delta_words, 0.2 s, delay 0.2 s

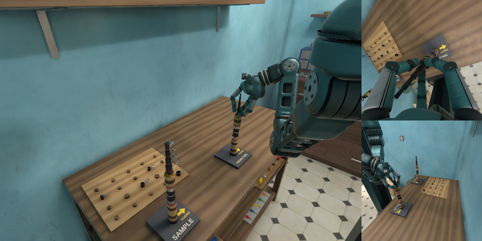R 231 380 744, -38 92 10, 88 39 -27, 16, tips 0 -15 151, 13 8 152, -16 9 152. Base. Camera 625, -2 49 87, 100 3 0

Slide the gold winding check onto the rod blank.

R right 1 up 2 away 1 open 17t500490501i508505501m495503500 B500500500
